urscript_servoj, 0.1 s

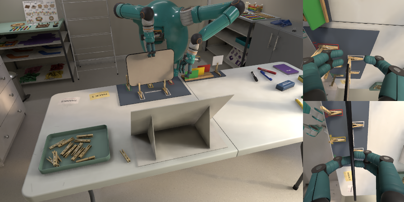R joints 127 12 -79 52 -74 91 -153, 506 150 993, -2 4 -100, 77 64 1, 1, tips 0 -11 129, 12 7 130, -12 7 131. L joints 105 107 -108 133 -94 43 87, 378 320 842, 21 -23 -95, 77 64 1, 44, tips 0 32 129, 12 -30 131, -12 -30 131. Torso joints 425. Base. Camera 1514 666 1451, -73 -38 -57, -44 90 -3
servoj([2.2087, 0.2093, -1.3759, 0.9028, -1.2986, 1.5911, -2.6675]) # right
rq_move(254) # right
set_thumb([0.000, -0.011, 0.129]) # right
set_index([0.012, 0.007, 0.130]) # right
set_middle([-0.012, 0.007, 0.131]) # right
servoj([1.8359, 1.8762, -1.8833, 2.3290, -1.6484, 0.7573, 1.5146]) # left
rq_move(165) # left
set_thumb([0.000, 0.032, 0.129]) # left
set_index([0.012, -0.030, 0.131]) # left
set_middle([-0.012, -0.030, 0.131]) # left
set_torso([0.425])
set_base([0.000, 0.000, 0.0000])

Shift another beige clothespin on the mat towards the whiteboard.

servoj([2.2133, 0.1607, -1.3814, 0.8058, -1.2961, 1.6157, -2.7154]) # right
rq_move(255) # right
set_thumb([0.000, 0.006, 0.116]) # right
set_index([0.012, -0.008, 0.119]) # right
set_middle([-0.012, -0.009, 0.120]) # right
servoj([1.8363, 1.8764, -1.8831, 2.3280, -1.6463, 0.7568, 1.5125]) # left
set_thumb([0.000, 0.031, 0.129]) # left
